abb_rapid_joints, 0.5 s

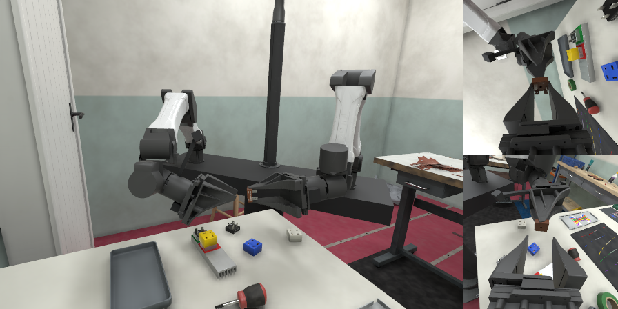R joints 23 60 56 50 23 97, 476 63 144, -27 89 -38, 93 34 15, 47. L joints 6 25 142 -71 47 76, 456 109 144, 65 -75 -8, 8 17 -98, 28. Camera 967 287 379, -88 -40 -26, -42 91 2
T_ROB_R: MoveAbsJ [22.8,59.7,56.3,49.6,23.0,96.5], vmax, fine, tool0;
T_ROB_R: g_MoveTo 47.0;
T_ROB_L: MoveAbsJ [6.3,25.5,141.8,-71.3,47.5,76.0], vmax, fine, tool0;
T_ROB_L: g_MoveTo 28.0;

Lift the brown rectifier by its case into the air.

T_ROB_R: MoveAbsJ [26.0,57.2,61.8,39.5,23.5,105.5], vmax, fine, tool0;
T_ROB_L: g_MoveTo 18.0;
